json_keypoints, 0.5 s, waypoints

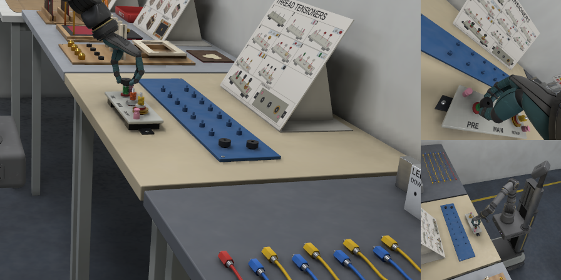R 426 72 69, 0 1 -100, 92 -40 -1, 18, tips 13 23 104, 20 53 106, 5 53 105. Base. Camera 35 -1535 470, 34 89 -31, 94 -33 8
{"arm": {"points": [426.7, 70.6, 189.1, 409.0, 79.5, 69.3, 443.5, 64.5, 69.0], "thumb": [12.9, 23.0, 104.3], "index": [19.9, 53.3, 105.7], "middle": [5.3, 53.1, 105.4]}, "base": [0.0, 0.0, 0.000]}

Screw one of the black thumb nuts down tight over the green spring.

{"arm": {"points": [425.6, 72.6, 189.1, 425.3, 84.1, 69.1, 426.1, 61.9, 69.0], "thumb": [17.8, 38.9, 99.9], "index": [18.4, 42.2, 102.2], "middle": [5.1, 45.5, 102.4]}}
